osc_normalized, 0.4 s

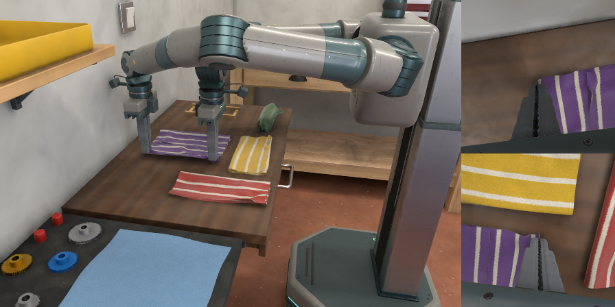R 526 258 836, 0 0 -100, 1 100 0, 2. L 736 257 836, 0 0 -100, -1 -100 0, 3. Base. Camera 279 1210 1333, 18 -88 -45, -98 -20 1

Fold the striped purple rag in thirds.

[0.003, -0.054, 0.067, 0.012, -0.001, 0.000, 1.00, 0.002, -0.052, 0.057, 0.012, 0.000, 0.000, 0.94, 0.000, 0.000, 0.000]
